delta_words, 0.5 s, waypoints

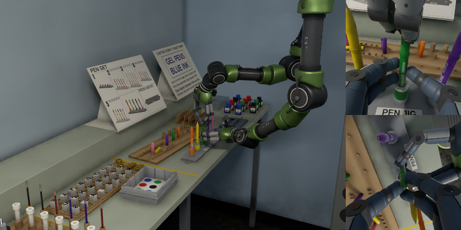R 129 557 1683, 0 100 -1, 75 -1 -66, 0, tips 0 -8 145, 12 10 148, -12 2 144. L 138 621 1686, -88 18 44, 45 0 89, 7, tips 0 12 146, 12 -12 147, -12 -12 146. Base. Camera 1545, 0 30 95, 100 0 0

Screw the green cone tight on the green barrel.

R left 1 away 7 tipnear 9 cw 70 tipright 2t500513493i500485494m500495498 L left 1 close 7t500496499i500503499m500503499 B500500500
